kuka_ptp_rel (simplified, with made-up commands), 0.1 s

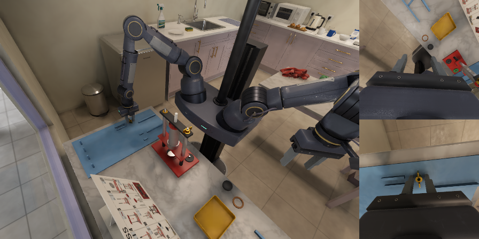R joints 18 49 -12 108 -32 18 99, 398 -340 15, 0 0 -100, -100 6 0, 29. L joints -56 -38 -53 107 -50 99 43, 253 441 365, 0 0 -100, 65 -76 0, 63. Torso joints 589. Base. Camera 713 362 762, -53 -48 -70, -73 67 9

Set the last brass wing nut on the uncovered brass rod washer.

R: PTP_REL {A1 -0.01, A2 -0.02, A3 -0.02, A4 0.05, A5 -0.01, A6 -0.03, A7 0.01}
R: GRIP(10.6)
L: PTP_REL {A1 0.05, A2 -0.03, A3 0.06, A4 0.01, A5 0.00, A6 0.02, A7 -0.01}
